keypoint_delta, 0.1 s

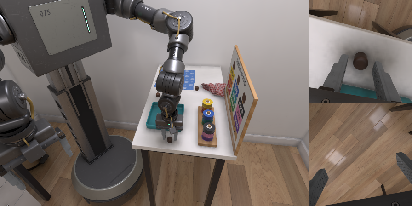R -298 403 258, 0 100 0, 68 0 73, 110. L 32 644 543, 0 100 0, -99 0 15, 40. Base. Camera 1451, -4 63 77, 100 6 0

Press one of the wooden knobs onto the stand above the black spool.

R499500500501500500501500500 L500508500500500500500500500 B500500500
